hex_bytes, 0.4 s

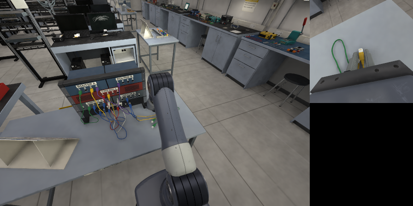R 132 734 590, 70 71 12, 18 0 -98, 23. Base. Head -20 45. Camera 753, 0 71 71, 100 0 0

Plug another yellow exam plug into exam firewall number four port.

7EB7FA7F68017F5801CB0800800800800800
